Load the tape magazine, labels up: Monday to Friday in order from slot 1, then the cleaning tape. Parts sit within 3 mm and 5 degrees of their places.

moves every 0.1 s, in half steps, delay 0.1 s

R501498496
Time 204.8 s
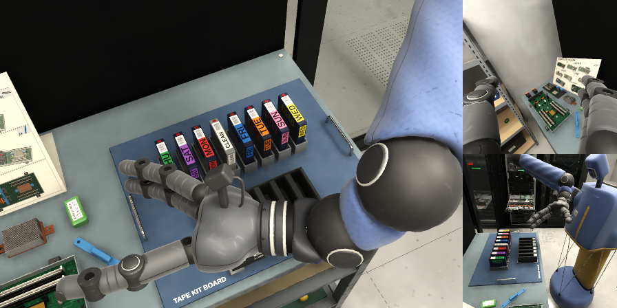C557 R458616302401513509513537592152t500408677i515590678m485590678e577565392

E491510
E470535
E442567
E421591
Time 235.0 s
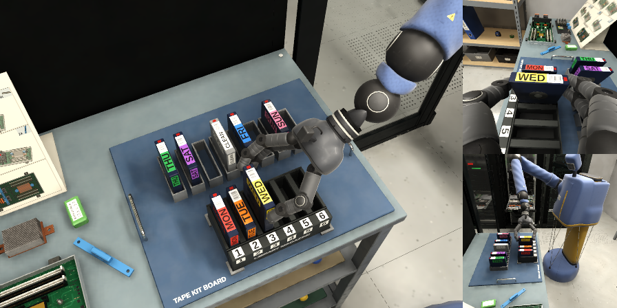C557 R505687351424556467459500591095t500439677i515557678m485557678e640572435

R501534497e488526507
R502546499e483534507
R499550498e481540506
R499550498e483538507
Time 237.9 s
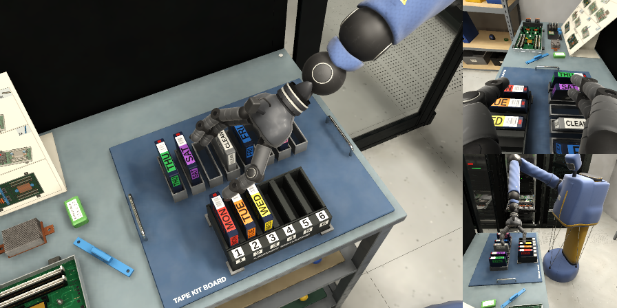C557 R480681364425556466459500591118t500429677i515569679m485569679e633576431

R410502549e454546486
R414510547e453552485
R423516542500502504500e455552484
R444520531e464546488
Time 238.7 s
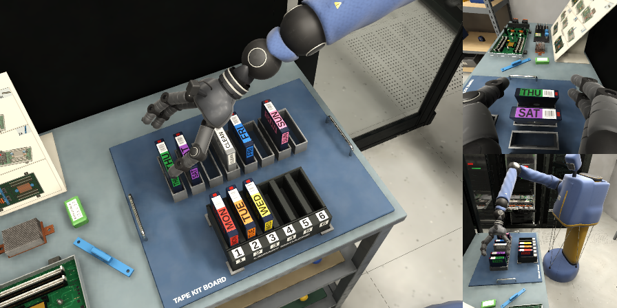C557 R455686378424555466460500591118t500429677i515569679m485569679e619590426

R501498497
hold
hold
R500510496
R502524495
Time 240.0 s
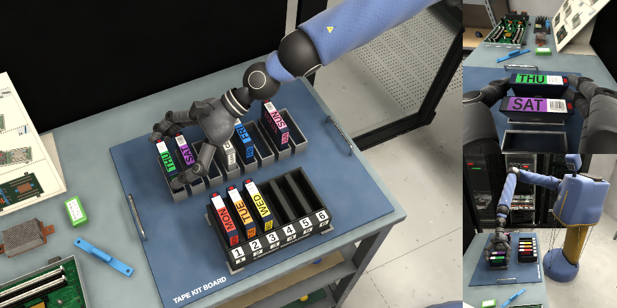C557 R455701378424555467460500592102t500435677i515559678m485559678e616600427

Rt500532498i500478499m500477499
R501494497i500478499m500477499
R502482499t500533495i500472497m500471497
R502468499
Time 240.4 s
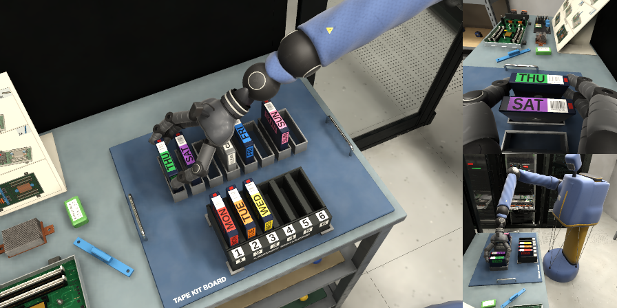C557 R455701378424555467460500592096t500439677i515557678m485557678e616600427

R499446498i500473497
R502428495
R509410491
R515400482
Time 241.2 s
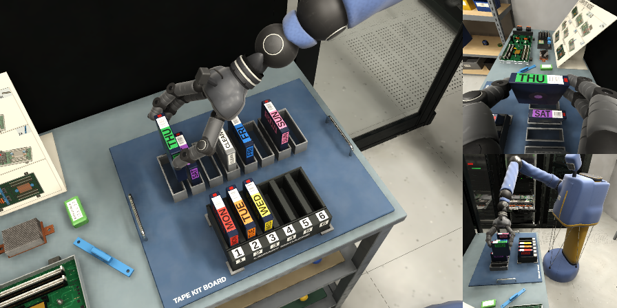C557 R462670371423555467460500592095t500439677i515557678m485557678e625579426

R583446459e558446514
R591454462e561450517
R599470469e564458522
R602486474e564468526
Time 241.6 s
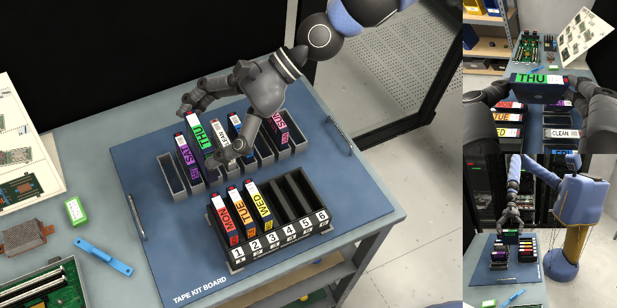C557 R480660364423555467460499592095t500439677i515557678m485557678e637565428

R601504477e559482529
R598524476e550494530
R589548474e534510529
R576564472e517524527
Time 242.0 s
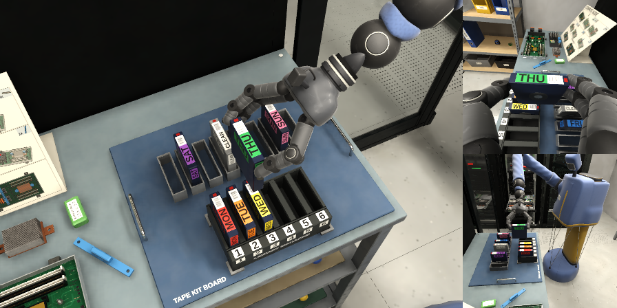C557 R501662359423555467460499592095t500439677i515557678m485557678e650559433

R556580474e497540524
R538580477e485546522
R519566485e480542518
R509544491e484534513
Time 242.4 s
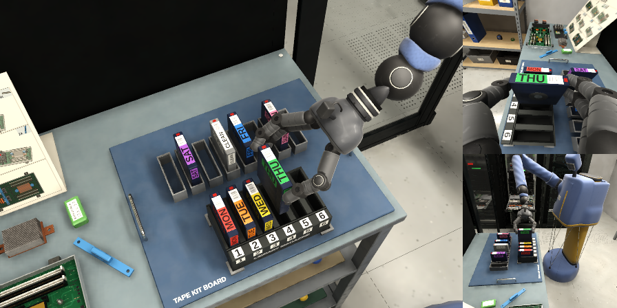C557 R512678355424555466460500591095t500439677i515557678m485557678e651565438

R503524494e490522508
R502514495e494514506
Re497508504
hold
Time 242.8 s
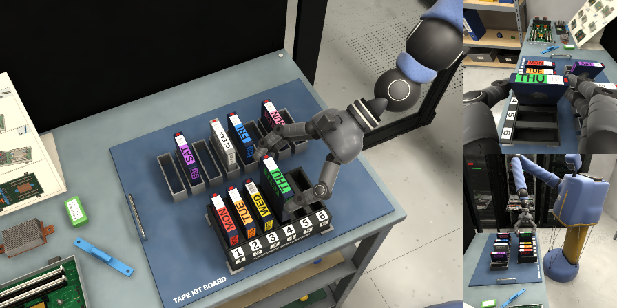C557 R513683355424555466459500591095t500439677i515557678m485557678e648570439

hold
R499504498
R499512498
R499518498
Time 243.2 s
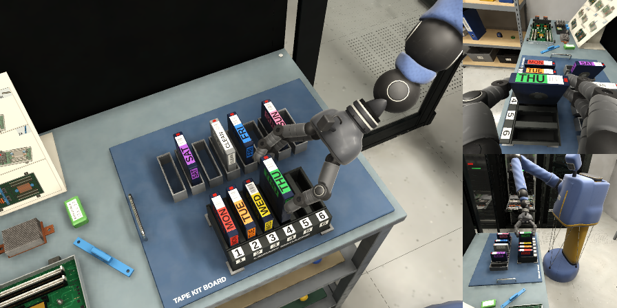C557 R513684355424555466459500591095t500439677i515557678m485557678e648570439

R499518498
R499522498
R499528498
R501536497e484524504
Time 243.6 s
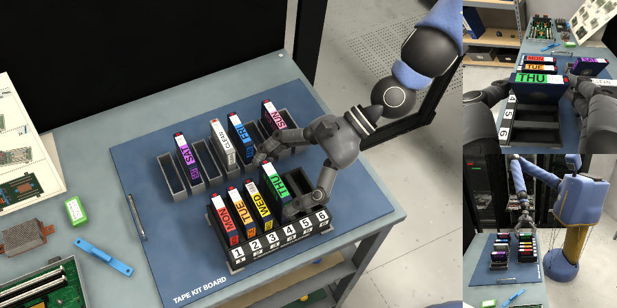C557 R513688355424555466459500591095t500439676i515557678m485557678e646574440

R501546497e478532501
R498548496e483534507
R499548498501502497500
R501544497
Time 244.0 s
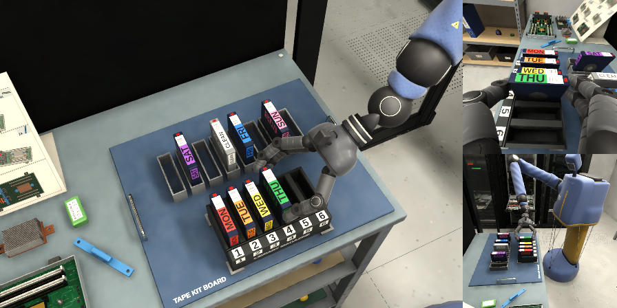C557 R513695355423555466459500591095t500439676i515557678m485557678e644578441

R501540497
R501534497
R500524496
hold
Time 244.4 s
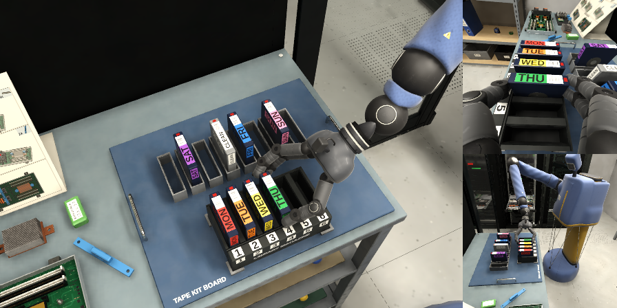C557 R512700355423555467460500592095t500438676i515556678m485556678e642583442

hold
R501510497t500517500i500487500m500486500
R501502497t500499500i500499500m500499500
R500500496t500499500i500502500m500501500
R502498495t500498500i500503500m500503500
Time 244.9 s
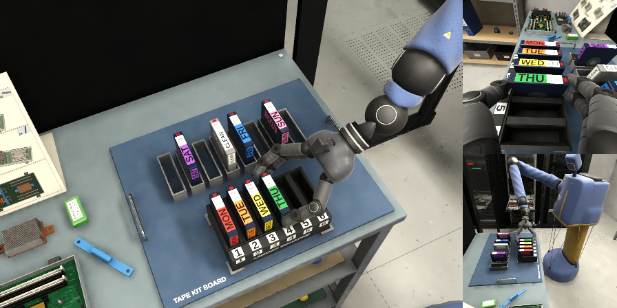C557 R512700355423555467460500592097t500437676i515557678m485557678e642583442

R502494495t500498500i500504500m500504500
R502490495t500494500i500508500m500509500
R500482496t500492500i500510500m500511500
R499472498t500495500m500508500
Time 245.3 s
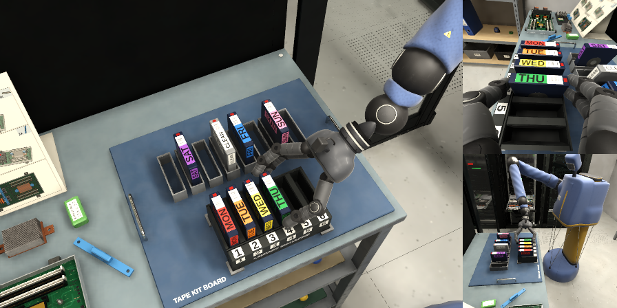C557 R513700355424555467460500592105t500434676i515561678m485562678e642582441

R497454504e519470497
R494440515e525462496
R483438536e533466502
R475446559e535480510
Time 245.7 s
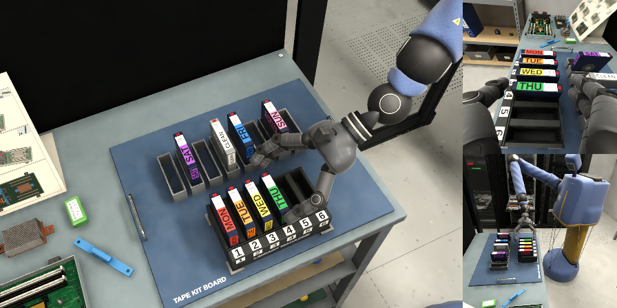C557 R512691356424555467460500592118t500429676i515569678m485569678e645576440

R468462579500498500500e532496517
R463476591e525508521
R459492593e514524522
R459502593e510530522
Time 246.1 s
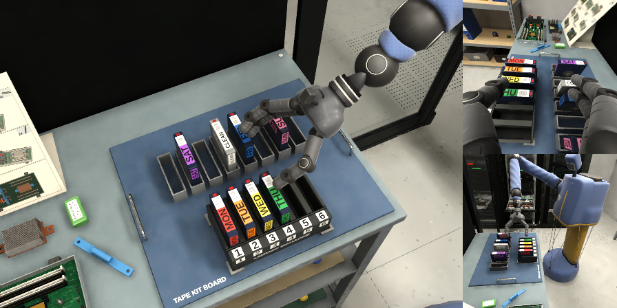C557 R506683372424555466459500591118t500429676i515569678m485569678e652573443

R462508589e503532519
R466510580e500532516
R475512559e496530514
R484512538e497526511
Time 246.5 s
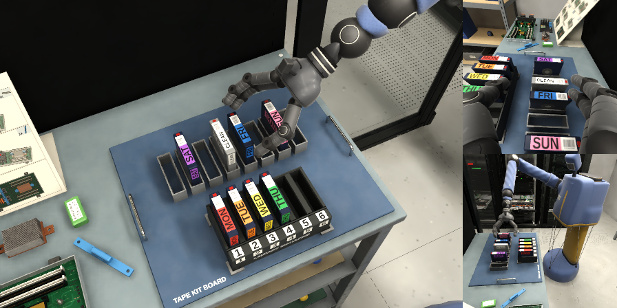C557 R498684390424556466459500591118t500429676i515569678m485569678e653578447

R492510515e497518506
R497506504e495514503
Re496508502
hold
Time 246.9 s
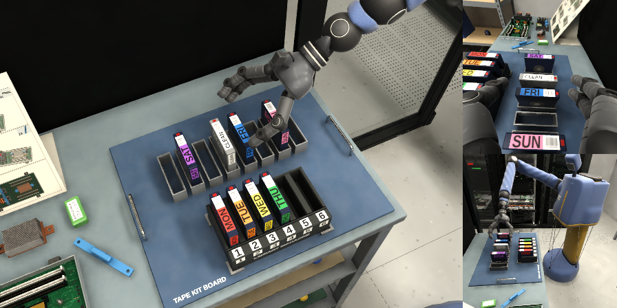C557 R495687396424555466459500591118t500429676i515569678m485569678e653581448

hold
R498512496
R500524496
R500540496
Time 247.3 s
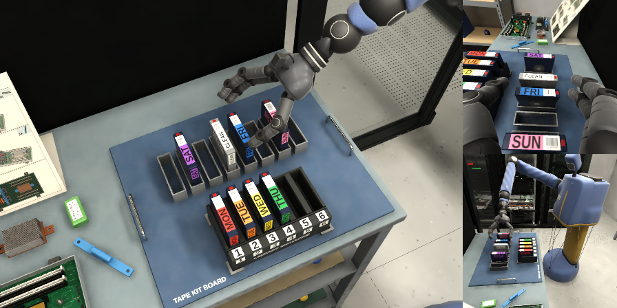C557 R495689396424555466459500591118t500429676i515569678m485569678e652582448

R498546496t500507500i500496500m500496500
R498548496t500515500i500488500m500488500
R501540497i500488500m500488500e487530505
R502526499t500508500i500488500m500488500e490522503
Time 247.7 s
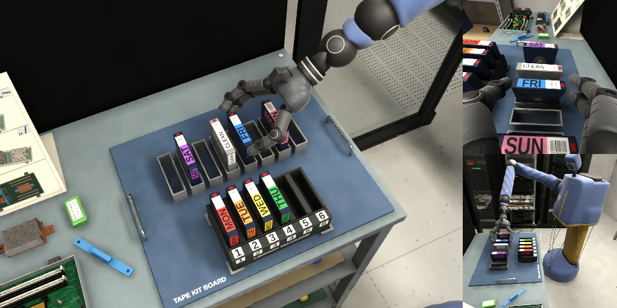C557 R495698396424555466459500591102t500438676i515562678m485562678e650588449

R500516500t500499501i500498500m500498500e493518504
Rt500512501i500489500m500489500e495514503
Rt500526499i500481500m500481500
Rt500530497i500479499m500479499
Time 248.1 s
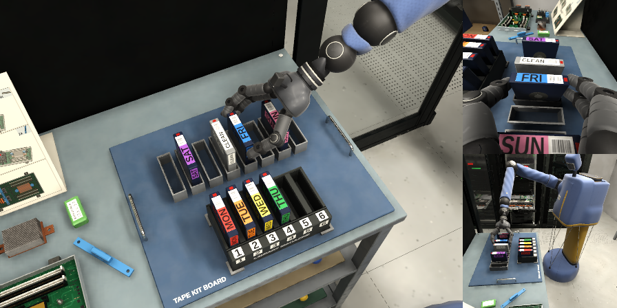C557 R495701396424555466459500591097t500438677i515558678m485558678e649590450

R499496498t500534496i500473498m500473498
R499486498t500534495
R498470496
R500444496
R503424494
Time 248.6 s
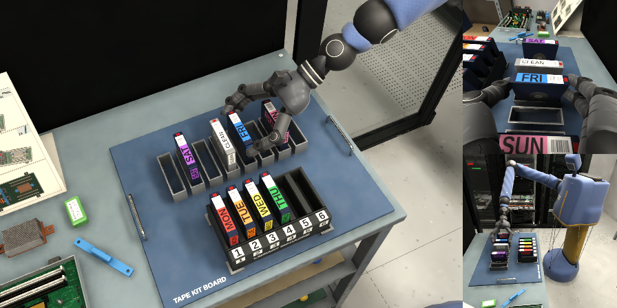C557 R495699396424555466459500591095t500440677i515558678m485558678e649589449

R512408480e526444488
R520402462e527436483
R531410444e529436482
R542428431e530444484
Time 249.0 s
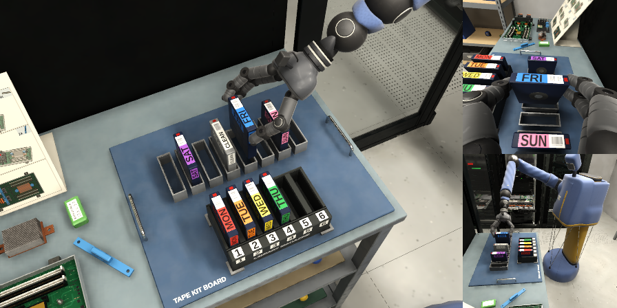C557 R498682393424555466460500592095t500440677i515558678m485558678e655577447

R553448421e527454487
R559468416e522464490
R561492415e512478493
R560514413e502492495
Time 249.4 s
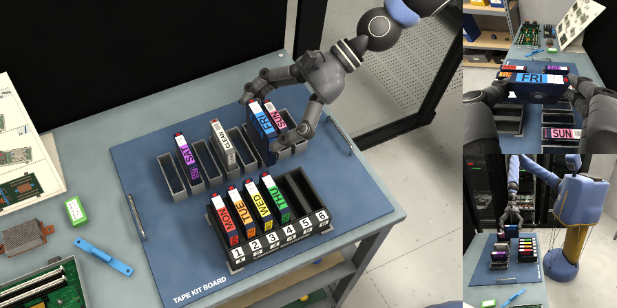C557 R508670378424555467460500592095t500440677i515558678m485558678e661565443

R552538419e486510499
R542552431e477522504
R527552453e476530506
R515542474e481530508
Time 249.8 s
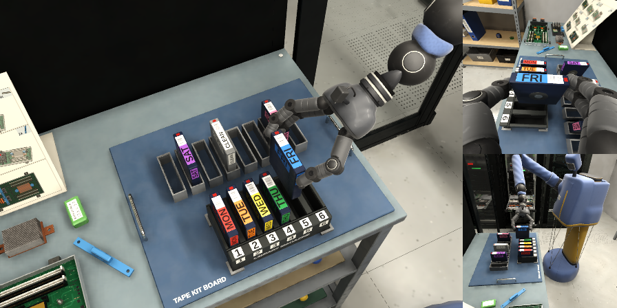C557 R519677362424555467460500592095t500440677i515558678m485558678e659565442

R505524488e488524507
R502510495500498500500e494514506
Re496510502
hold
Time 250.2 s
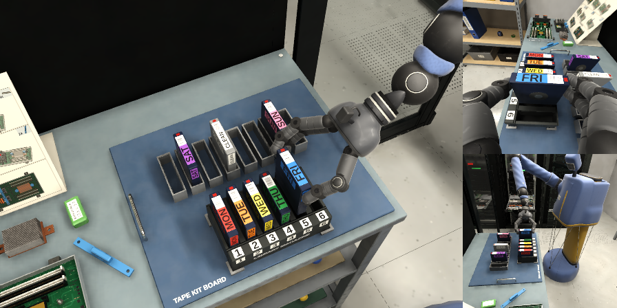C557 R521683359424555466459500591095t500440677i515558678m485558678e656569443

hold
hold
R501504497
R501510497
R500516496
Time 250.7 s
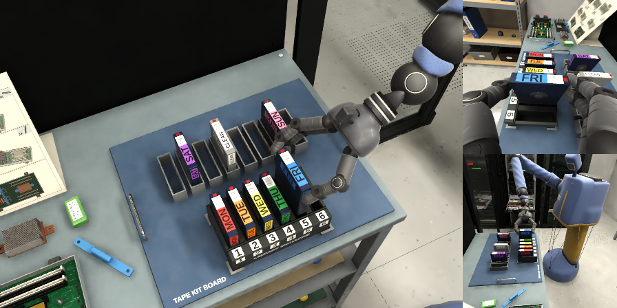C557 R522684359424555466459500591095t500440677i515558678m485558678e656569443

R500516496
R501522497501502502500
R501528497
R501536497500500500500e487532509
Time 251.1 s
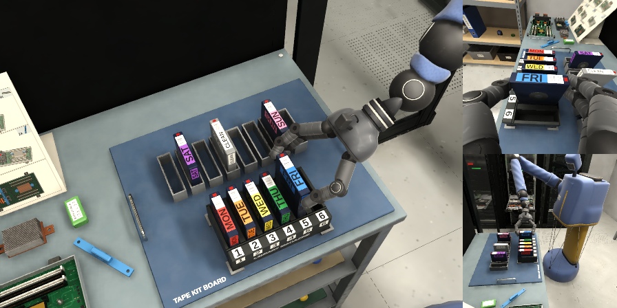C557 R521688358423554466460499592095t500440676i515558678m485558678e654573444

R499546498e482536510
R497550499e482538510
R499548498e482538510
R501546497e484538509
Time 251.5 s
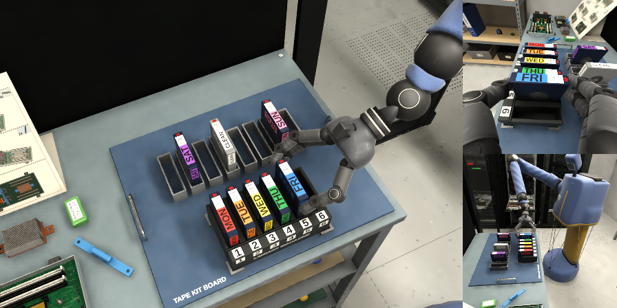C557 R521695358423554466460500591095t500440676i515558678m485558678e651578445

R501542497e486534508
R501536497
R499524498
R499516498
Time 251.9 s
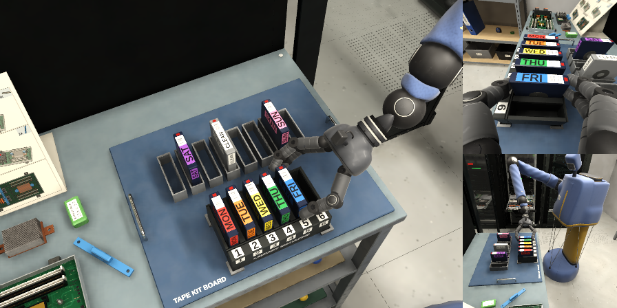C557 R521700358423554466460500591095t500440676i515558678m485558678e649583447

hold
hold
R500510496t500517500i500486500m500486500
R500504496t500501500i500500501m500500501
R500500496t500499500i500501500m500501500
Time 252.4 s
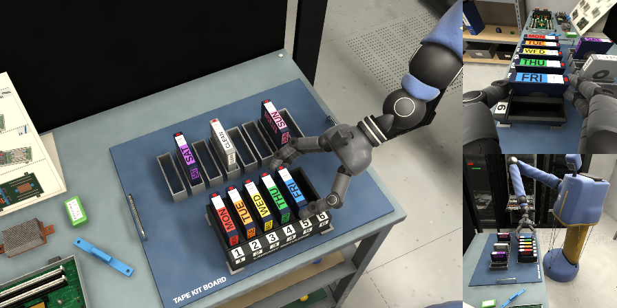C557 R521700359423554466460500591096t500439676i515558678m485558678e649583447

R500498496t500498500i500503500m500503500
R500496496t500497500i500503500m500503500
R501492497t500493500i500508500m500508500
R501482497t500491500i500509500m500509500
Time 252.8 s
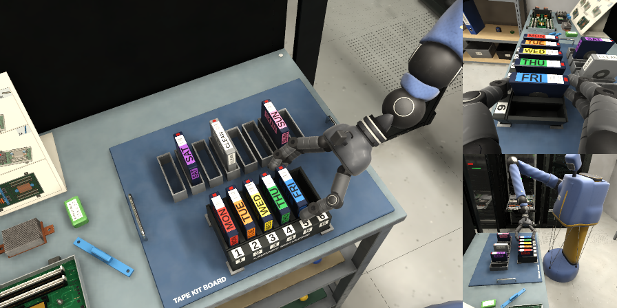C557 R521700358423555466460500591102t500436676i515561678m485561678e649582446

R499468498t500494500
R493452504e516466491
R483438511e519458489
R463436529e519466492
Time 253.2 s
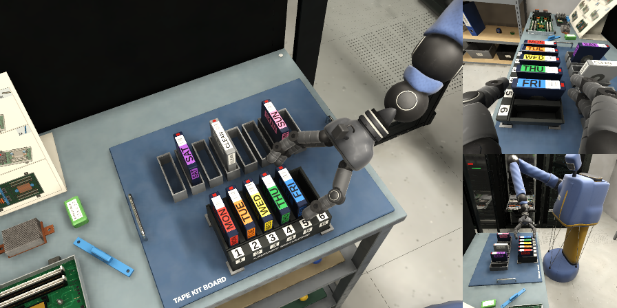C557 R521694359423555466460500591118t500429676i515569678m485569678e652578445

R444448549e510484497
R430466563e498502501
R424480569e488516502
R421492573e479526503
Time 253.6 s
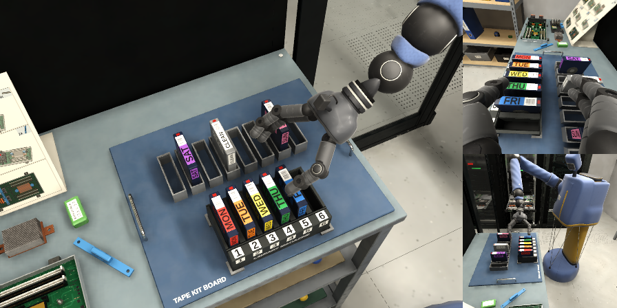C557 R513684366424555466459500591118t500429676i515569678m485569678e653573444

R421498573e474532503
R425504568e469538501
R431512561e466542500
R446514548e470538500
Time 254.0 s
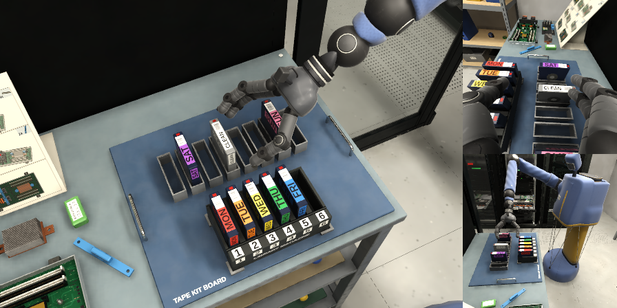C557 R494683384424555466459500591118t500429676i515569678m485569678e648578444

R463512532e478530501
R482508512e488522502
R494504501e492514502
R499502498e496508502
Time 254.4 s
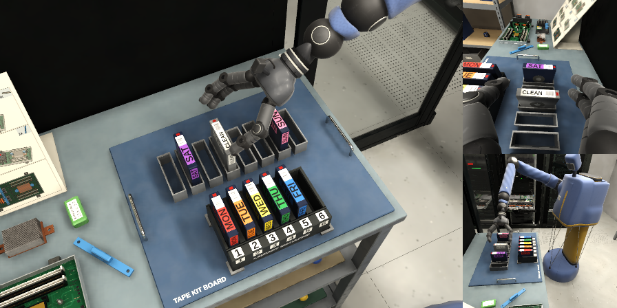C557 R485686391424555466459500591118t500429676i515569678m485569678e644583443

hold
hold
hold
R501510497
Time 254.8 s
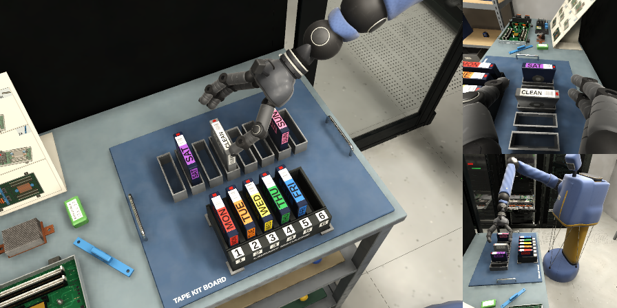C557 R485687391423555466459500591118t500429676i515569678m485569678e644583443

R500524496
R500540496
R499548498t500507501i500497500m500496500
R499548498t500515501i500489500m500489500
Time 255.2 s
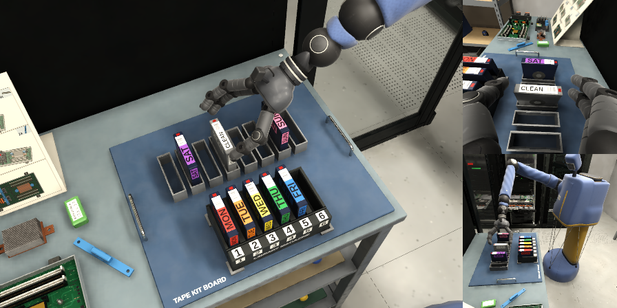C557 R485693391424555466459500591118t500429676i515569678m485569678e643586444

R501540497t500513500m500489500
R500526496t500502500i500489500m500489500
R499512498t500495500i500500499m500499500
R499506498t500508501i500492500m500492500
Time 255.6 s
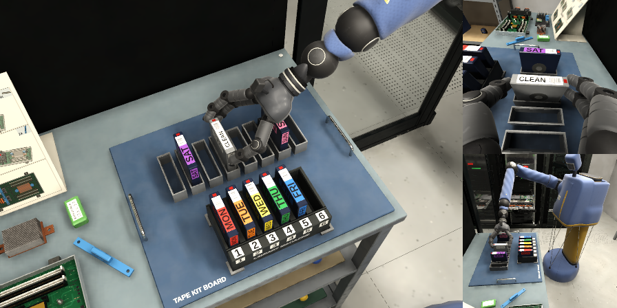C557 R485700391423555466459500591100t500437677i515559678m485559678e641592445

R500502496t500524499i500485500m500484500
Rt500531498i500478499m500477499
R500496496i500478499
R499484498t500533496i500472497m500471497
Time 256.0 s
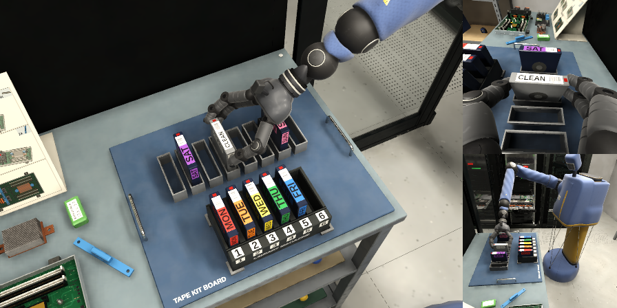C557 R485701391423555466459500591096t500439677i515558678m485557678e640593445

R499468498t500534495
R501444497m500472497e511468494
R505424493e516454491
R517408486e531444494
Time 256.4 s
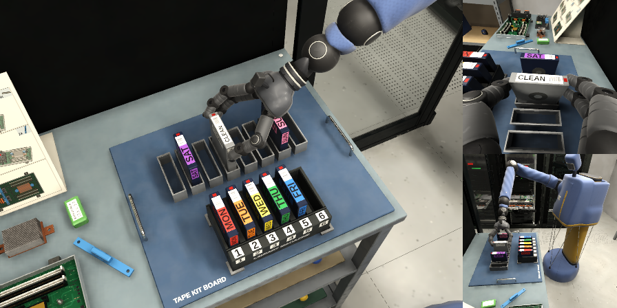C557 R485693391423555466460500591095t500439677i515557678m485557678e642589445

R536406478e541438496
R556416469e552438499
R569424460e557440501
R579442452e560448501
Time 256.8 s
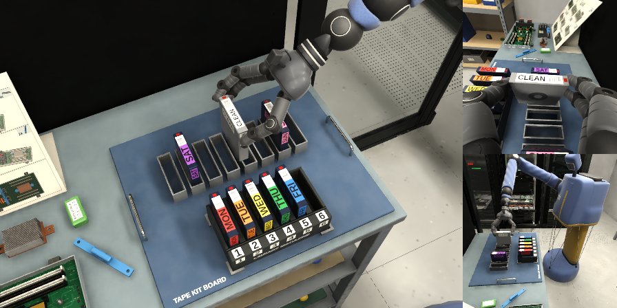C557 R494675387423555467460499592095t500439677i515557678m485557678e651575443

R584452450e560454501
R587468443e557462503
R588480440e550470504
R585504435e535484506
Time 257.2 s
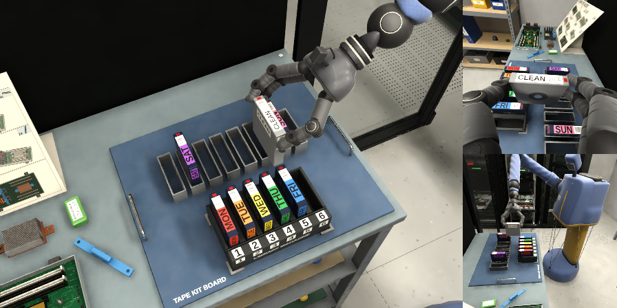C557 R512667377423555467460499592095t500439677i515557678m485557678e664564443

R580526434e521500509
R561552441e498520513
R546568455e484536516
R525562470e479542516
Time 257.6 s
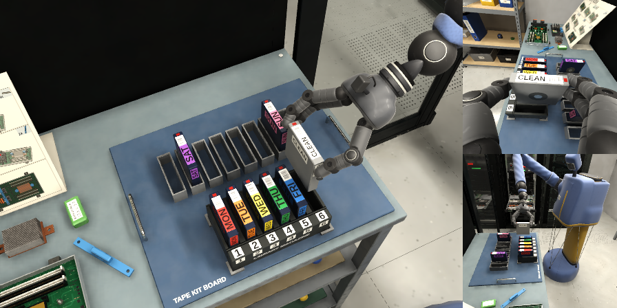C557 R528674365423555467460499592095t500439677i515557678m485557678e668562444

R512546484499498498500e485536515
R503526494e490524510
R501514497
hold
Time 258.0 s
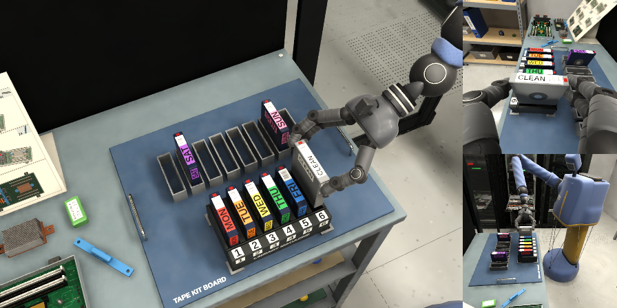C557 R530683362424555466459500591095t500439677i515557678m485557678e664568447

hold
hold
R499504498501500502500
R499510498
R501514497
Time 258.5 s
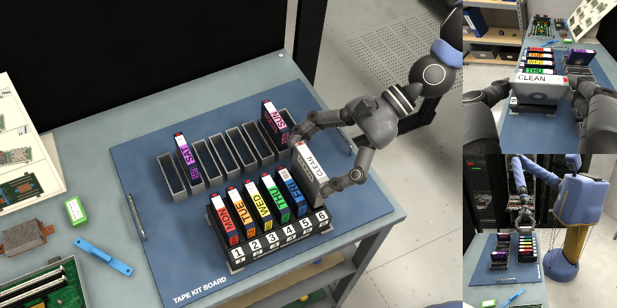C557 R530684362424555466459500591095t500439677i515557678m485557678e664569447

R500516496
R500522496
R499528498
R499536498e486530508
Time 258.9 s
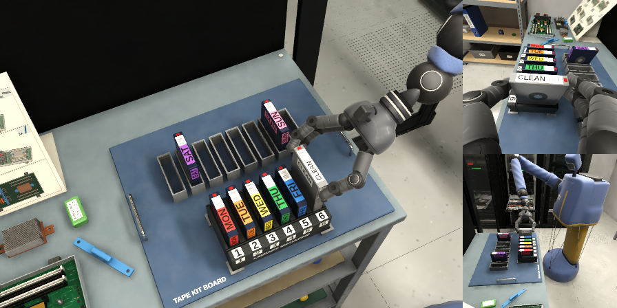C557 R530688362423554466459499591095t500439677i515557678m485557678e662573448

R499544498
R499544498
R499542498
R501542497
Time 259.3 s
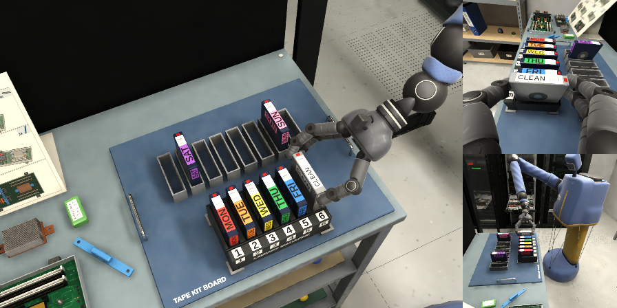C557 R530694362423554466459500591095t500439677i515557678m485557678e660578450

R501538497
R501530497
R501520497
hold
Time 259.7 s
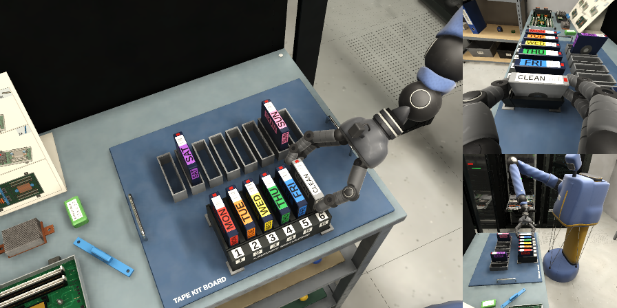C557 R530700362423554466459499591095t500439676i515557678m485556678e658584452

hold
R501518497
R501520497
hold
